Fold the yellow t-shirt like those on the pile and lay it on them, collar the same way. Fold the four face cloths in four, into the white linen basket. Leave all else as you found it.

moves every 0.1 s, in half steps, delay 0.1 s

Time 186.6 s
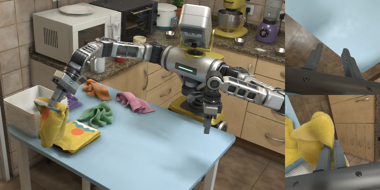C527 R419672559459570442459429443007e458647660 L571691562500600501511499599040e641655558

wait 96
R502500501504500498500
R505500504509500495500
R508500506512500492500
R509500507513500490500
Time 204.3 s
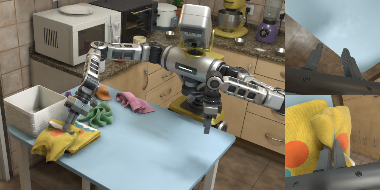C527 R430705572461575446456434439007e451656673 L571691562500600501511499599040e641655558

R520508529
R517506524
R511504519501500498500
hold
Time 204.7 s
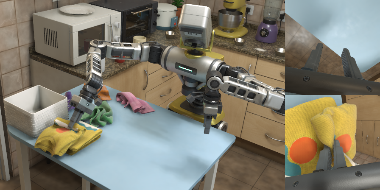C527 R434707578462576448455435439007e450656678 L571691562500600501511499599040e641655558

hold
R500500500
hold
hold
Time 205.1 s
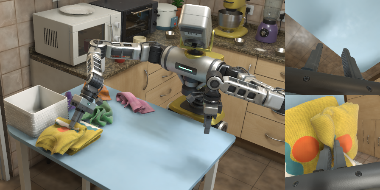C527 R434707579462577448455436438007e450656679 L571691562500600501511499599040e641655558

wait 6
R503494502
R506488505499500502500
R508482509498500503500
R512480514498500503500e499486514
R513484516496500502500
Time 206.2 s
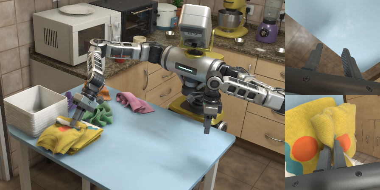C527 R435705580462576447456435439007e449655680 L571691562500600501511499599040e641655558

R516490515496500502500
R515496517
R516500518498500503500
R517502521496500502500
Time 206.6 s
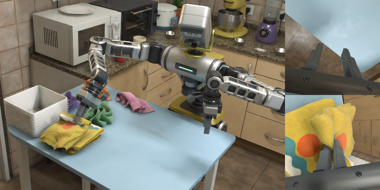C527 R438703583460574446456433440007e449654684 L571691562500600501511499599040e641655558

R518504522496498502500
R517504521496500502500
R516508518498500503500
R513512516
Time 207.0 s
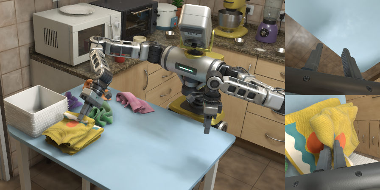C527 R442703587460572443458430442007e448655689 L571691562500600501511499599040e641655558

R510514516
R509520515
R508522512
R507520508
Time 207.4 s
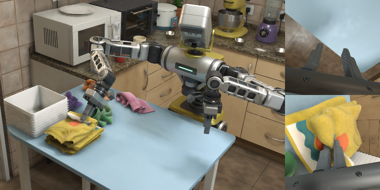C527 R444706591459571443458430442007e448656691 L571691562500600501511499599040e641655558

R503516505
hold
R500504500
hold
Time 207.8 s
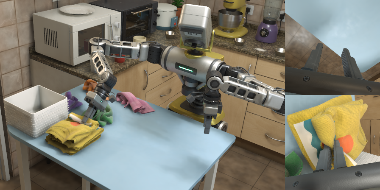C527 R445709592459571443459429443007e448658692 L571691562500600501511499599040e641655558

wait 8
R498496499500500500511
R498490496500500500528
R498482496
R500478500
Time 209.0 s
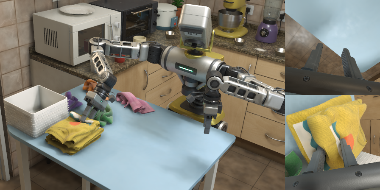C527 R445709592459571443459429443035e448658691 L571691562500600501511499599040e641655558

R503480505
R507486511
R512490517e501492511
R515492522e501490518
